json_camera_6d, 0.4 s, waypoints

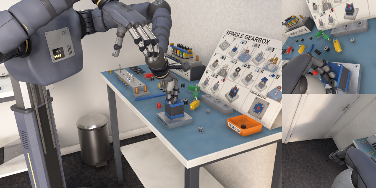R -15 -101 748, 5 92 38, 87 14 -47, 96, tips 15 -12 123, 21 106 124, 4 106 125, -13 107 122, -28 104 102. L 118 22 1153, 5 92 38, -44 36 -82, 17, tips 15 -31 125, 24 -63 126, 7 -63 126, -10 -40 66, -21 -39 60. Base. Camera 575, -5 -92 -38
{"right": {"position": [-0.015, -0.101, 0.748], "rotation": [0.490, -0.357, 0.795, 0.870, 0.145, -0.471], "gripper": 0.096, "thumb": [0.015, -0.012, 0.123], "index": [0.021, 0.106, 0.124], "middle": [0.004, 0.106, 0.125], "ring": [-0.013, 0.107, 0.122], "little": [-0.028, 0.104, 0.102]}, "left": {"position": [0.118, 0.022, 1.153], "rotation": [0.898, 0.128, -0.420, -0.437, 0.363, -0.823], "gripper": 0.017, "thumb": [0.015, -0.031, 0.125], "index": [0.024, -0.063, 0.126], "middle": [0.007, -0.063, 0.126], "ring": [-0.010, -0.040, 0.066], "little": [-0.021, -0.039, 0.060]}, "base": [0.000, 0.000, 0.000]}

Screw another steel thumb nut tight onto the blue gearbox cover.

{"right": {"position": [-0.015, -0.100, 0.748], "rotation": [0.490, -0.358, 0.795, 0.870, 0.145, -0.471], "gripper": 0.096, "thumb": [0.015, -0.012, 0.123], "index": [0.021, 0.106, 0.124], "middle": [0.004, 0.106, 0.125], "ring": [-0.013, 0.107, 0.122], "little": [-0.028, 0.104, 0.102]}, "left": {"position": [0.119, 0.023, 1.153], "rotation": [0.878, 0.145, -0.457, -0.477, 0.358, -0.803], "gripper": 0.000, "thumb": [0.015, -0.036, 0.124], "index": [0.024, -0.055, 0.125], "middle": [0.007, -0.054, 0.125], "ring": [-0.010, -0.040, 0.066], "little": [-0.022, -0.039, 0.059]}, "base": [0.000, 0.000, 0.000]}
